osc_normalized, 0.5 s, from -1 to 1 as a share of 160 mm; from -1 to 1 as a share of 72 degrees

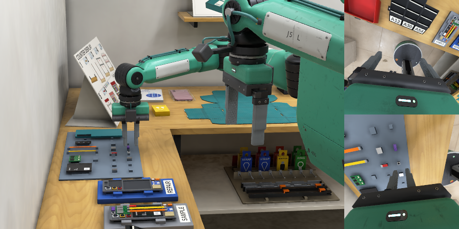R 502 -531 57, -1 1 -100, -99 16 1, 22. L 449 202 333, 0 0 -100, 0 -100 0, 110. Camera 845 1102 649, -27 -92 -29, -96 28 1

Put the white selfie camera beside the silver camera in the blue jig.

[0.003, -0.102, -0.182, 0.000, 0.000, 0.000, 0.60, 0.000, 0.000, 0.000, 0.000, 0.000, 0.000, -1.00]
